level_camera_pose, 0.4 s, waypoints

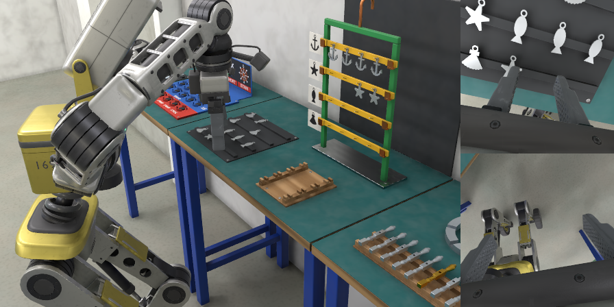R -45 411 889, 0 100 0, 4 0 -100, 110. L -70 669 1516, 11 99 6, 55 -1 -84, 45. Base. Camera 1530, -2 46 89, 100 5 0
R489603472500600500504500400110 L482667629511599506555499416045 B500500500

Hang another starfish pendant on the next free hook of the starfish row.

L474674635500600500555500416045
